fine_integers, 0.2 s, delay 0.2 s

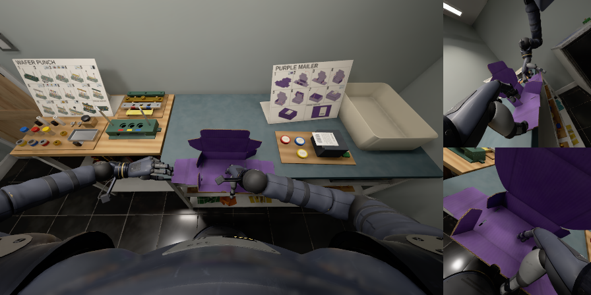R 347 -37 909, -18 20 -96, 98 10 -16, 96, tips 15 -12 123, 23 106 124, 7 105 125, -10 41 66, -21 39 60. L 368 235 948, 11 -60 -79, -14 78 -61, 50, tips 15 -14 124, 24 -79 125, 6 -80 126, -10 -41 66, -21 -39 60. Base. Head 0 57. Camera 118 0 1548, 55 0 -84, 0 -100 0
34667,-3662,90862,-19418,-21141,-328,9600,1506,-1208,12283,2335,10591,12423,696,10473,12480,-961,4058,6585,-2094,3921,5958,36797,23512,94829,-2599,29017,-9939,5032,1470,-1413,12407,2355,-7936,12537,632,-7954,12568,-1006,-4063,6605,-2101,-3885,5967,0,0,0,-13,9958

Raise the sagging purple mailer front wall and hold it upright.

34666,-3729,90313,-19297,-20938,-10,8890,1505,185,12480,2335,9791,12524,586,9532,12545,-963,4057,6592,-2070,3925,5968,36919,23514,94783,-2609,29030,-9945,5049,1499,-1408,12396,2415,-7924,12536,626,-7920,12597,-1014,-4094,6614,-2065,-3889,5980,2,1,-2,-11,9954
